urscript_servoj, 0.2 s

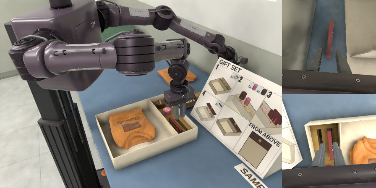R joints 96 5 -111 89 -70 6 46, 447 31 120, 0 0 -100, -80 -60 0, 16. L joints 79 35 -117 41 -20 37 -110, 717 292 70, 41 -50 -76, -79 -61 -3, 30. Torso joints 792. Base. Camera 537 -709 706, -26 80 -54, 96 25 -9
servoj([1.6815, 0.0929, -1.9295, 1.5450, -1.2191, 0.1113, 0.8064]) # right
rq_move(217) # right
servoj([1.3860, 0.6135, -2.0480, 0.7241, -0.3422, 0.6471, -1.9188]) # left
rq_move(186) # left
set_torso([0.792])
set_base([0.000, 0.000, 0.0000])

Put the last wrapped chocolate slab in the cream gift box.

servoj([1.7040, 0.1389, -1.9339, 1.5287, -1.2265, 0.1392, 0.7491]) # right
servoj([1.3680, 0.5798, -2.0494, 0.6736, -0.3333, 0.6667, -1.9156]) # left
set_base([0.000, 0.000, -0.0001])
